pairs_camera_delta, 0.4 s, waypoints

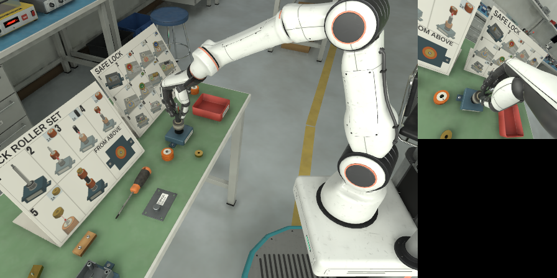R -113 -97 1145, 0 73 68, -76 -44 47, 15, tips 21 46 177, 34 82 179, 9 82 178, -14 57 94, -30 56 85. Camera 1654, 0 -73 -69

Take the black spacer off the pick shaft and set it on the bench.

position x=+0 y=-4 z=-4 rotation rx=+0.0 ry=+0.0 rz=-0.1 grip=-15 thumb thumb_x=+1 thumb_y=+14 thumb_z=-4 index index_x=-1 index_y=-6 index_z=-3 middle middle_x=+0 middle_y=-4 middle_z=-2 ring ring_x=+0 ring_y=+0 ring_z=-7 little little_x=+1 little_y=+1 little_z=-7
